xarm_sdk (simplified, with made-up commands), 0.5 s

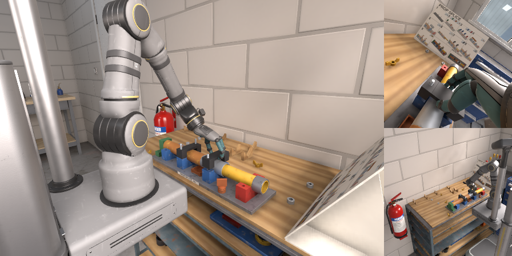R 372 -26 117, 23 -6 -97, -2 -100 6, 30, tips 12 17 104, 17 59 106, 3 60 105. Base. Camera -129 -468 411, 63 72 -28, 74 -67 -4
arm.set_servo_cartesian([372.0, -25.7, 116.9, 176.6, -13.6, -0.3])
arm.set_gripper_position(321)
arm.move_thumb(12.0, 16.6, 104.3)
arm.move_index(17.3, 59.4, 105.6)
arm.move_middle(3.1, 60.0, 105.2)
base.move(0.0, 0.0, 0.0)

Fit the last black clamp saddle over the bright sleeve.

arm.set_servo_cartesian([372.0, -25.3, 107.3, 176.7, -13.7, -0.3])
arm.set_gripper_position(352)
arm.move_thumb(12.1, 15.4, 104.3)
arm.move_index(17.5, 60.6, 105.7)
arm.move_middle(3.2, 62.0, 105.3)
base.move(0.0, -0.2, 0.0)
